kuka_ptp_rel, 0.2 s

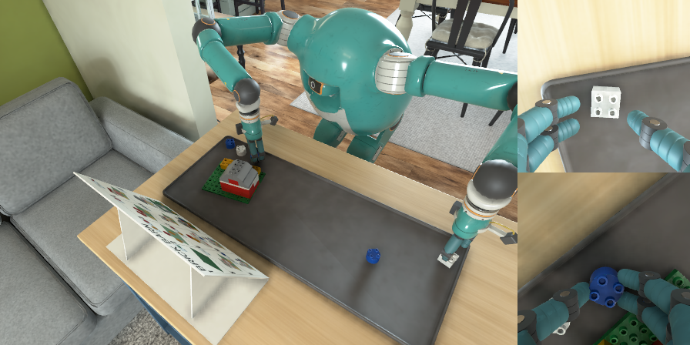R joints 132 40 -90 97 104 -78 13, 479 21 32, 1 0 -100, 35 94 0, 22, tips 0 -19 145, 12 20 147, -12 19 147. L joints 133 126 -107 94 -80 89 -5, 360 614 59, -1 1 -100, 100 2 -1, 43, tips 0 31 145, 12 -30 146, -12 -30 146. Torso joints 336. Base. Camera 921 679 775, -39 -57 -72, -77 63 -8

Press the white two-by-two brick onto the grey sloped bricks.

R: PTP_REL {A1 1.13, A2 0.46, A3 1.13, A4 -0.30, A5 1.28, A6 -1.59, A7 -0.37}
R: GRIP(7.2)
R: SET_index({index_x 0.0, index_y 0.0, index_z -1.0})
R: SET_middle({middle_x 0.0, middle_y -0.2, middle_z -1.1})
L: GRIP(43.9)
